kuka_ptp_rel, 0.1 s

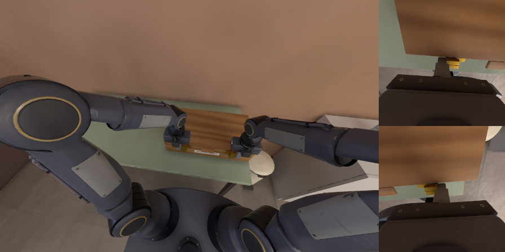R joints -29 12 -18 124 -21 50 26, 339 -178 93, 0 0 -100, 0 -100 0, 0. L joints -43 19 -21 122 -16 49 33, 340 109 95, 0 0 -100, 0 -100 0, 0. Torso joints 424. Base. Camera 46 11 651, 61 9 -78, 15 -99 0

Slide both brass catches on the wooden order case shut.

R: PTP_REL {A1 -0.30, A2 0.14, A3 0.19, A4 0.02, A5 0.05, A6 0.00, A7 0.48}
R: GRIP(0.3)
L: PTP_REL {A1 -0.14, A2 0.33, A3 0.14, A4 -0.16, A5 0.12, A6 -0.10, A7 0.24}
